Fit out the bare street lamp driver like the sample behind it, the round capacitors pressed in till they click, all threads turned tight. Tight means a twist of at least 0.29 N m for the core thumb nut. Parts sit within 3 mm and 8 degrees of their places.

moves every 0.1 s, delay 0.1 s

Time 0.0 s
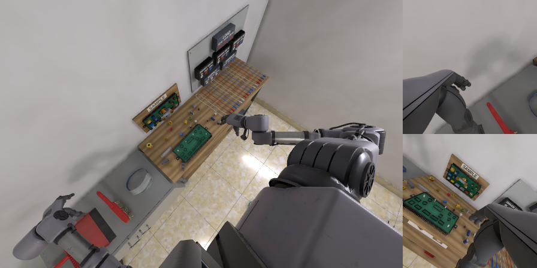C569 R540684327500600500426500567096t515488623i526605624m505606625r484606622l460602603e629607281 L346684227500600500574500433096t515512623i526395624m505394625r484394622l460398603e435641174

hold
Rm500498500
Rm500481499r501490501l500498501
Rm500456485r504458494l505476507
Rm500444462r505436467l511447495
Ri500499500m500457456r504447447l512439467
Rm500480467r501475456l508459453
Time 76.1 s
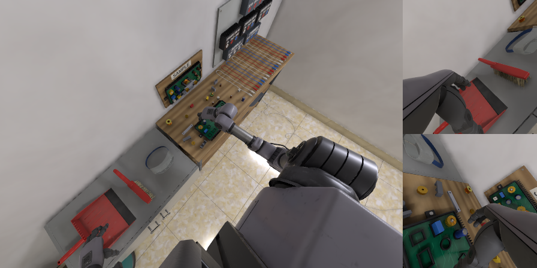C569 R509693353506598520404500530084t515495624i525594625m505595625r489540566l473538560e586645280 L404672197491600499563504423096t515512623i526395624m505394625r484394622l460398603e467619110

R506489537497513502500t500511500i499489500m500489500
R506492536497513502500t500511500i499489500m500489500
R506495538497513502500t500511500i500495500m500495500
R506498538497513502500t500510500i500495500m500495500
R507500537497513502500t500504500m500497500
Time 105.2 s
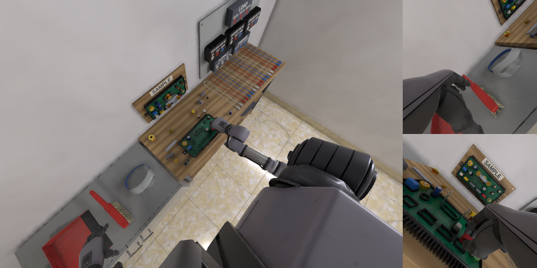C568 R521700338484595526423472558007t515536623i521558625m505558625r488542556l472539551e602642256 L405673197491600499563504422096t515512623i526395624m505394625r484394622l460398603e468620110

hold
R499502501499500498500
R499504501497501496500
R499504501497501496500
R500503500
R500502498
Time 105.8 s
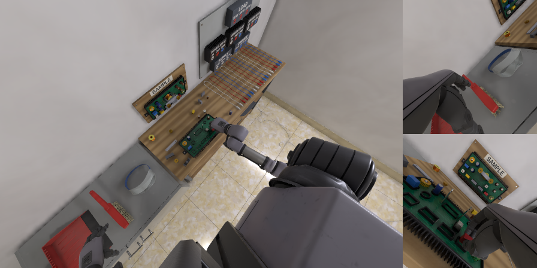C568 R521701338488597523423477559007t515536624i521558625m505558625r488543556l472540551e600643256 L405673197491600499563504422096t515512623i526395624m505394625r484394622l460398603e468620110

R500501496
R500501498497500499500
R500502501494500498500
R499503503490500496500
R498504504488500495500
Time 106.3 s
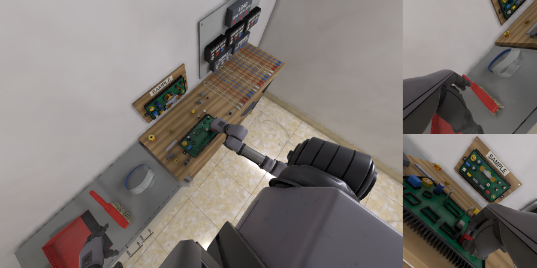C568 R521702338490598519422480560007t515536624i521558625m505558625r488543556l472540551e600644257 L405673198491600499563504422096t515512623i526395624m505394625r484394622l460398603e468620110

R499506504490500496500
R499507503493500497500
R500506501496500498500
hold
hold
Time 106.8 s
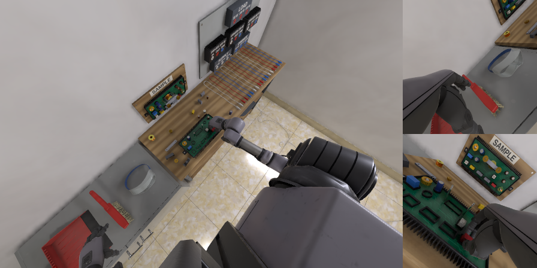C568 R520703339496600505421494562007t515536624i521558625m505557624r488543556l472540551e598644265 L405673197491600499563504422096t515512623i526395624m505394625r484394622l460398603e468620110

hold
R500502500t501513496i499493498m500494497
R500500500t499500500i500499500m500499500
R500499500t500499500i500501500m500501500
hold
R501499500t500500499i500501500m500501500
R500497500i500501500m500501500
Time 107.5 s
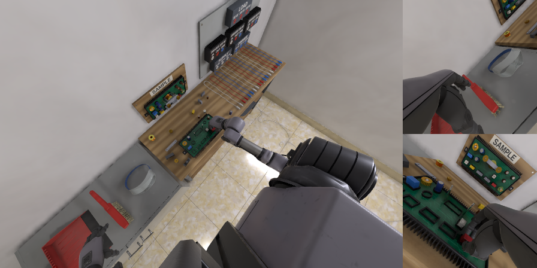C568 R521703339496600504421495562011t515533624i522560625m505559625r488543556l472540551e598644265 L405673197491600499563504422096t515512623i526395624m505394625r484394622l460398603e468620110

R500490500500503500500t500496500i500505500m500505500
R498483502500508500500t500492501i501508500m500508500r500498504l500499504
R490479511499521499500t500494501i501506500m500506500r500499505l501497505
R480479522498534499500r500499505l501498506
R469487532498542499500m500501500r500499505l500499504
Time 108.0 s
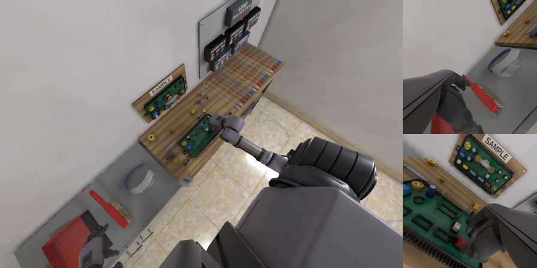C568 R519697341498600504431495573024t515527624i522567625m505566625r488542559l473539554e595646264 L405673197491600499563504422096t515512623i526395624m505394625r484394622l460398603e468620110

R464496538498545499500r500499505l500500503
R461503541498546499500r500498504l500500502
R464508539499542499500
R472510529500531500500l500500501
R483510516500519500500
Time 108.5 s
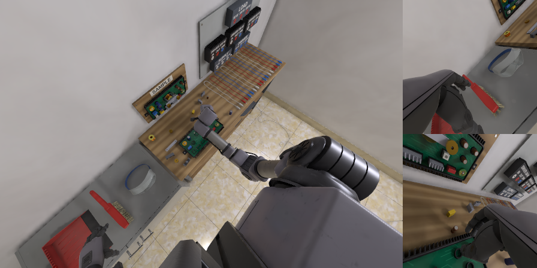C568 R502696359500600500502500600026t515526624i522567625m505567625r489540565l473538559e554652272 L405673197491600498563505423096t515512623i526395624m505394625r484394622l460398603e468620110

R493508507
hold
R499501500
R499500500500501500500
R500500500
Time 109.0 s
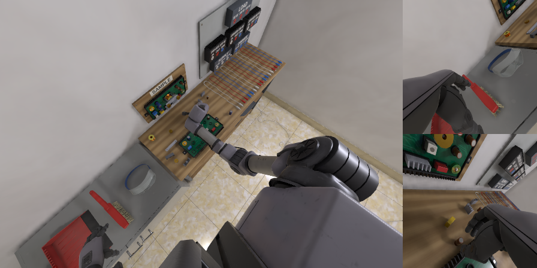C568 R498698364500600500519500598026t515526624i522567625m505567625r489540566l473538559e545650276 L405673197491600499563504422096t515512623i526395624m505394625r484394622l460398603e468620110

hold
R500502500t500502500i500499500m500499500
R498509500t500505500i500496500m500496500
R496516501t500505500
R496517501t500505500i500496500m500496500
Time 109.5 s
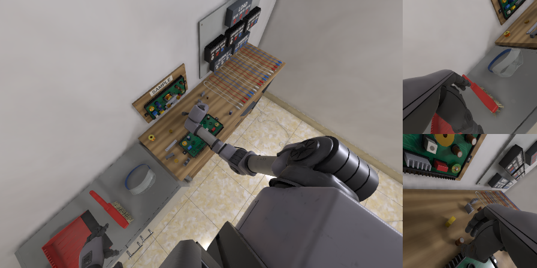C568 R497700364500600500520500598023t515528624i522566625m505566625r489540566l473538559e545650276 L405673197491600499563504422096t515512623i526395624m505394625r484394622l460398603e468620110

R497513501t500505500i500496500m500495500
Rt500504500i500496500
R500502500t500504500i500496500m500495500
Rt500505500i500495500m500495500
Rt501500500i500495500m500495500
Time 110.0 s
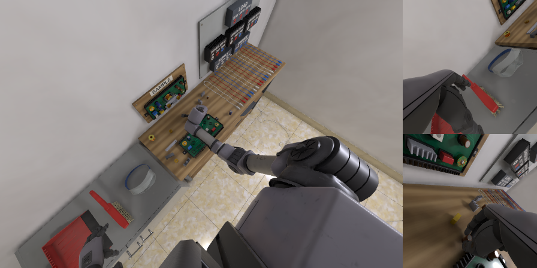C568 R496705364500600500520500598010t515535625i522560625m505559625r489540566l473538559e543649277 L405673197491600499563504422096t515512623i526395624m505394625r484394622l460398603e468620110

Rt501506498i500498499m500498499
Rt502517493i500494497m500494496r500501498l500500498
Rt503528488i499490495m500491494r500500497
R500499500t503528488i499487495m500489494l500500497
R501495499501499500500t503525489i499486495m500488494r500500497
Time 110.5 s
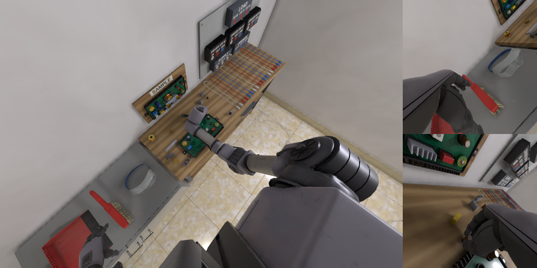C568 R496705364500600500520500598005t515538624i521559625m505557625r489540564l473538558e543649277 L405673197491600499563504422096t515512623i526395624m505394625r484394622l460398603e468620110

R504491497502496500500r500500497l500500498
R510489489504487499500t502524489i499485494l500500498
R517488481507477499500r500500497l500500498
R521490475510470500500
R521491474511469502500r500501497l500501498
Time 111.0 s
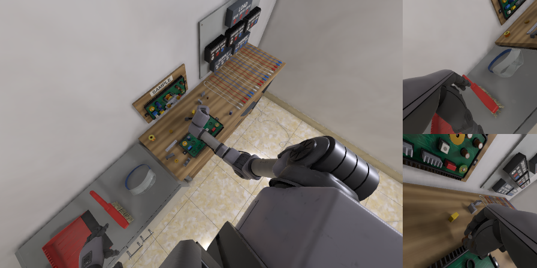C568 R500701360500600506502494600004t515539623i521559625m505557625r489540560l473538555e552652270 L405673197491600499563504422096t515512623i526395624m505394625r484394622l460398603e468620110

R515496481508478502500
R508501490504487501500
R502502497r500501499l500501498
hold
R500501500500500501500
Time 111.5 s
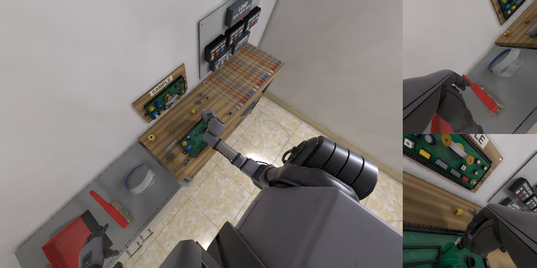C568 R506699352495598517469482593004t515539623i521559625m505557625r488541557l473539553e570653260 L405673197491600499563504422096t515512623i526395624m505394625r484394622l460398603e468620110

Rr500501499l500501499
R500500500
R500500500
R500503499
R501505498501500500500
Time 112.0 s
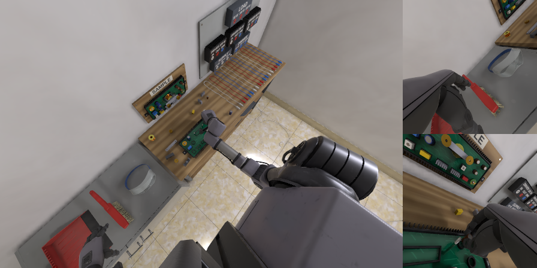C568 R506699352494598517469482593004t515539623i521559625m505557625r488543556l472540551e570652260 L405673197491600499563504422096t515512623i526395624m505394625r484394622l460398603e468620110

R501505499
R500504499
R500503499
R500502498499500500500
R500502500495500498500
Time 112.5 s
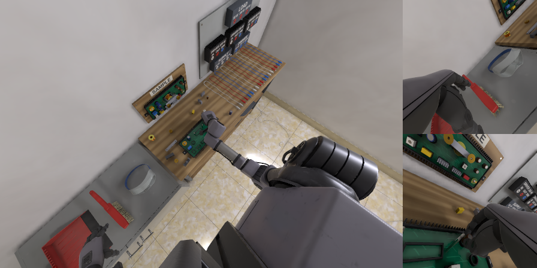C568 R506701352494598518469481593004t515539623i521559625m505557625r488543556l472540551e570652259 L405673197491600499563504422096t515512623i526395624m505394625r484394622l460398603e468620110

R499503503491500497500t502523490
R499505503490500497500
R499505503492500497500
R499506501
R500508500
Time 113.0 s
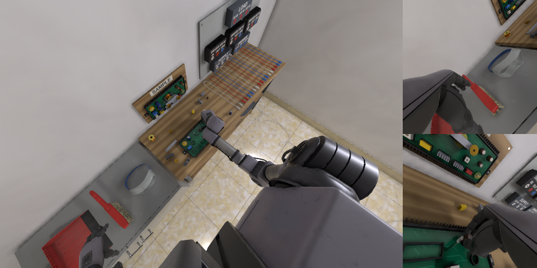C568 R506702352498600506468494595004t515539623i521559625m505557625r488543556l472540551e568653264 L405673197491600499563504422096t515512623i526395624m505394625r484394622l460398603e468620110

R500510499
R500512499
Rt504526489i499488496m500489495
hold
hold
R500506499t502514495i500494498m500495498
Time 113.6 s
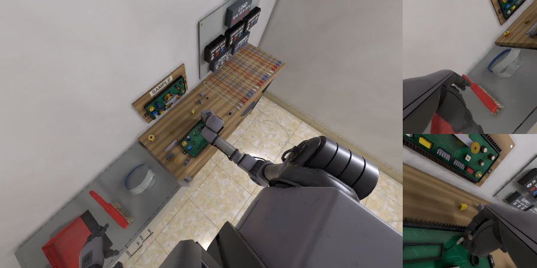C568 R506703353498600505468494595004t515537624i521557625m505556624r488543556l472540551e567653265 L405673197491600499563504422096t515512623i526395624m505394625r484394622l460398603e468620110

R500501499t499500500i500500499m500499500
R500500499t500499500m500500499
R500500500t500499500i500500499m500501500
R500499500t500499500i500501500
R500497500m500501500
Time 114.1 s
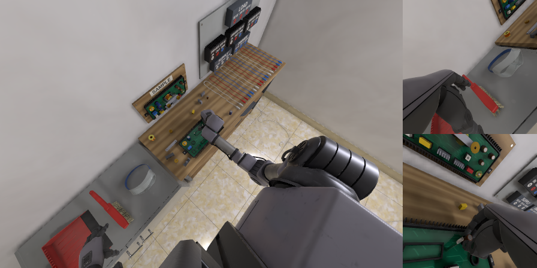C568 R506703353499600504468495595008t515535624i522559624m505557624r488543556l472540551e567653265 L405673197491600499563504422096t515512623i526395624m505394625r484394622l460398603e468620110

R500492500t500495500i500505501m500505500r500500501
R500485502500499500500t500492500i501509500m500510500r500498505l500499504
R501474509499498500500m500510500r500499505l501497505
R503468519499497500500i500504500m500505501r500499505l501498506
R505477536499496500500r500499505l500499505
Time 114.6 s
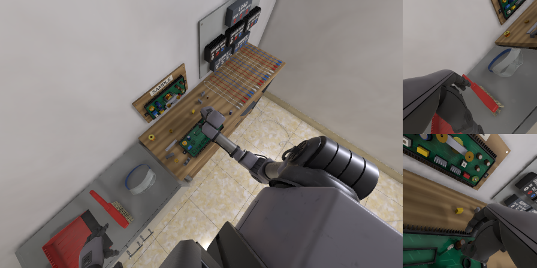C568 R506694355498600504466496594025t514528624i522568625m505567624r488541560l473538555e568652267 L405673197491600499563504422096t515512623i526395624m505394625r484394622l460398603e468620110

R507490549499495499500r500499505
R508497557499495499500l500500502
R508499558499495500500t501500500
R508502557499496500500r500500501
R509506557499496499500l500500501
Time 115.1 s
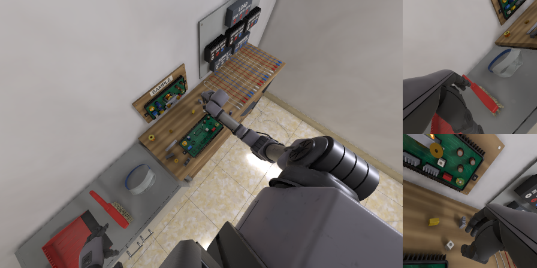C568 R510690381499600501458498591026t515527624i522568625m505567625r489540565l473538559e571646291 L405673197491600499563504422096t515512623i526395624m505394625r484394622l460398603e468620110

R508512555499496499500
R507517549500496500500
R503518532500497500500
R501515517
R499509506
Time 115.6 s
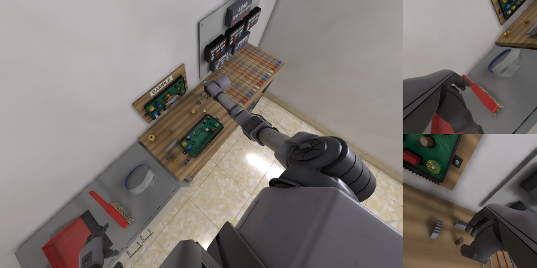C568 R513697405500600499453501588026t515527624i522567625m505567625r489540566l473538560e560636310 L405673198491600499563505422096t515512623i526395624m505394625r484394622l460398603e468620110

R500504501
hold
hold
R498509499i500499500m500499500
R497517498t500504500i500496500m500495500
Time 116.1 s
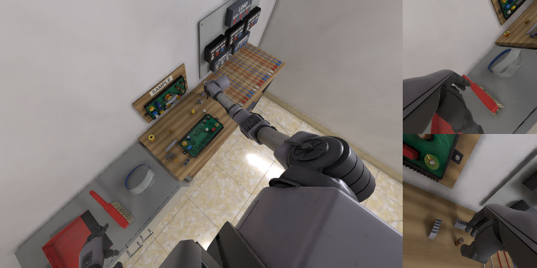C568 R513699406500600500453500588026t515527624i522567625m505567625r489540566l473538560e557635312 L405673197491600499563504422096t515512623i526395624m505394625r484394622l460398603e468620110

R497518497500499500500
R497513497i500496500m500495500
Rt500503500i500496500m500495500
Rt500503500i500496500m500495500
R500500500t500503500i500496500m500495500
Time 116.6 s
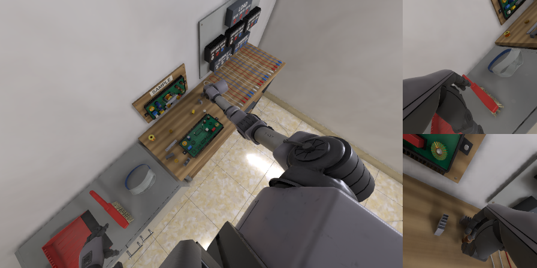C568 R512705405500600500452500588015t515531624i522562625m505560625r489540566l473538560e554635312 L405673197491600499563504422096t515512623i526395624m505394625r484394622l460398603e468620110

Rt500503500i500496500m500495500
Rt500503500i500496500m500495500
Rt500499500i500496500m500500499
R500500500i500495500m500501499
R500499500t500502500i500499500m500498500
